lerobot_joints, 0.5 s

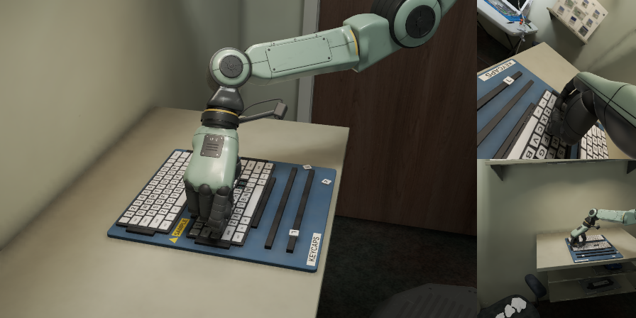R joints -54 37 47 34 -67 -69, 372 596 18, 0 0 -100, -40 92 0, 2, tips 22 40 129, 25 69 131, 8 54 76, -13 52 68. Torso joints 728. Base. Camera -91 1157 537, 53 -70 -47, -80 -61 0
{"j1.pos": -53.9, "j2.pos": 36.6, "j3.pos": 47.0, "j4.pos": 34.3, "j5.pos": -67.0, "j6.pos": -68.6, "grip.pos": 2, "thumb_x.pos": 22.4, "thumb_y.pos": 39.6, "thumb_z.pos": 128.7, "index_x.pos": 24.7, "index_y.pos": 68.6, "index_z.pos": 131.3, "middle_x.pos": 8.3, "middle_y.pos": 53.8, "middle_z.pos": 75.9, "ring_x.pos": -13.3, "ring_y.pos": 51.6, "ring_z.pos": 67.7, "t1.pos": 727.8, "forward.pos": 0.0, "left.pos": 0.0, "turn_left.pos": 0.0}

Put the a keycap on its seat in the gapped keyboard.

{"j1.pos": -53.8, "j2.pos": 37.1, "j3.pos": 45.8, "j4.pos": 34.5, "j5.pos": -66.3, "j6.pos": -69.0, "grip.pos": 0, "thumb_x.pos": 23.4, "thumb_y.pos": 46.4, "thumb_z.pos": 125.6, "index_x.pos": 25.6, "index_y.pos": 62.7, "index_z.pos": 128.5, "middle_x.pos": 8.4, "middle_y.pos": 52.9, "middle_z.pos": 76.6, "ring_x.pos": -13.3, "ring_y.pos": 50.8, "ring_z.pos": 67.3, "t1.pos": 727.8, "forward.pos": -0.1, "left.pos": 0.0, "turn_left.pos": 0.0}
